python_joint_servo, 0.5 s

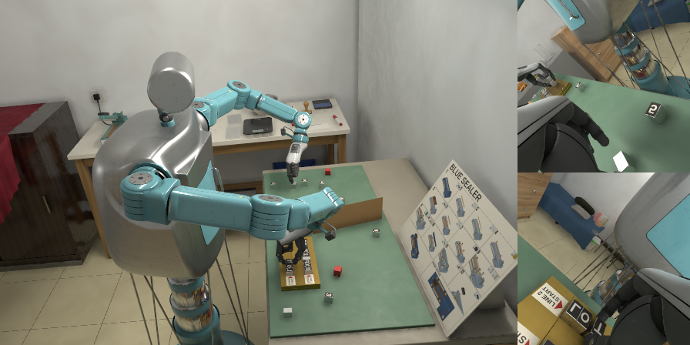R joints 87 7 -111 71 124 -92 -128, 367 -62 47, -8 -1 -100, -99 -11 8, 7, tips 16 32 123, 16 63 125, 7 45 63. L joints 84 79 -103 88 128 -72 -108, 349 421 57, 0 0 -100, 22 98 0, 23, tips 15 -21 124, 16 -73 125, 6 -44 74. Torso joints 354. Base. Camera 498 -1062 912, -17 86 -48, 99 14 -10
right.servo_j([1.526, 0.130, -1.933, 1.244, 2.163, -1.598, -2.233])
right.gripper.move(0.007)
right.move_thumb(0.016, 0.032, 0.123)
right.move_index(0.016, 0.063, 0.125)
right.move_middle(0.007, 0.045, 0.063)
left.servo_j([1.459, 1.381, -1.805, 1.532, 2.226, -1.265, -1.889])
left.gripper.move(0.023)
left.move_thumb(0.015, -0.021, 0.124)
left.move_index(0.016, -0.073, 0.125)
left.move_middle(0.006, -0.044, 0.074)
torso.move(0.354)
base.move(0.000, 0.000, 0.000)

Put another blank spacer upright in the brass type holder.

right.servo_j([1.554, 0.179, -1.964, 1.358, 2.120, -1.501, -2.197])
right.gripper.move(0.000)
right.move_thumb(0.018, 0.047, 0.118)
right.move_index(0.018, 0.047, 0.119)
right.move_middle(0.007, 0.044, 0.063)
left.servo_j([1.455, 1.378, -1.807, 1.529, 2.227, -1.261, -1.891])
left.move_index(0.015, -0.072, 0.125)
left.move_middle(0.006, -0.044, 0.073)
torso.move(0.356)
